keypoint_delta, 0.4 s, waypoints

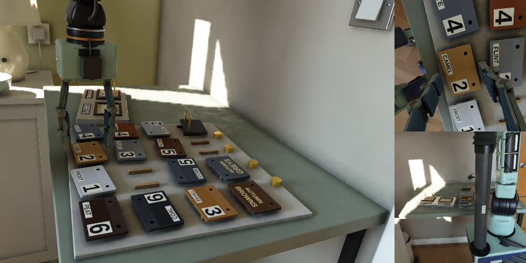R -186 269 586, 0 100 0, 89 0 46, 64. Base. Camera 319, 4 37 93, 99 -11 0

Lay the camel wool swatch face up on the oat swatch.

R499514501502501501502500501
